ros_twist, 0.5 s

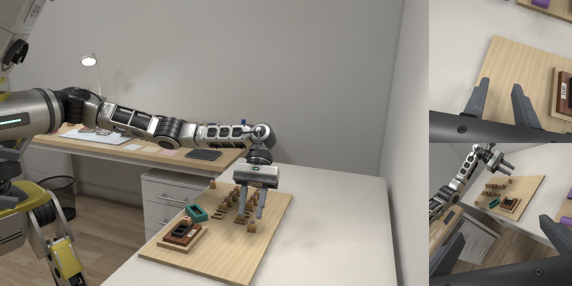R 371 -101 277, 27 87 -42, 80 -44 -40, 110. L 610 323 97, 21 -62 -75, -95 -32 0, 34. Base. Camera 991 -317 508, -58 76 -30, 80 61 -1

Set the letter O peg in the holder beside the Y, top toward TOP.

right_twist: {linear: {x: 0.000, y: 0.000, z: 0.000}, angular: {x: 0.00, y: 0.00, z: 0.00}}
right_gripper: {position: 0.110}
left_twist: {linear: {x: -0.042, y: 0.120, z: 0.069}, angular: {x: 0.00, y: 0.00, z: 0.00}}
left_gripper: {position: 0.034}
cmd_vel: {linear: {x: 0.000, y: 0.000}, angular: {z: 0.000}}
